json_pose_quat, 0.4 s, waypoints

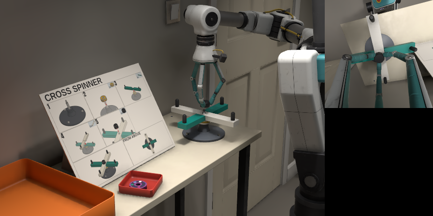R 461 -142 918, -1 0 -100, 70 72 -1, 27, tips 0 -18 199, 18 11 198, -18 11 199. Base. Camera -398 1277 1476, 56 -76 -33, -81 -59 -1
{"arm": {"position": [0.461, -0.142, 0.918], "rotation": [0.005, -0.377, -0.926, 0.003], "gripper": 0.027, "thumb": [0.000, -0.018, 0.199], "index": [0.018, 0.011, 0.198], "middle": [-0.018, 0.011, 0.199]}, "base": [0.000, 0.000, 0.000]}

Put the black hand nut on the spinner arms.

{"arm": {"position": [0.464, -0.140, 0.915], "rotation": [0.003, -0.366, -0.931, 0.001], "gripper": 0.012, "thumb": [0.000, 0.000, 0.193], "index": [-0.004, -0.003, 0.190], "middle": [0.004, -0.003, 0.190]}}
